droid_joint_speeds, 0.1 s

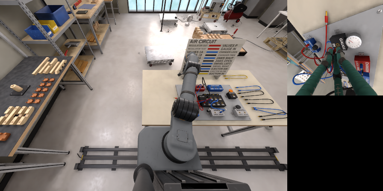R joints 14 6 80 36 -53 106 17, 560 -273 92, -46 -19 -87, 79 35 -49, 15. Torso joints 853. Base. Head 0 57. Camera 10 169 842, 54 0 -84, 0 -100 0

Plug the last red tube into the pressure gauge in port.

[0.00, 0.00, 0.00, -0.01, 0.00, 0.01, 0.00, 1.00, 0.000, 0.000, 0.000, 0.00, 0.00, 0.00]
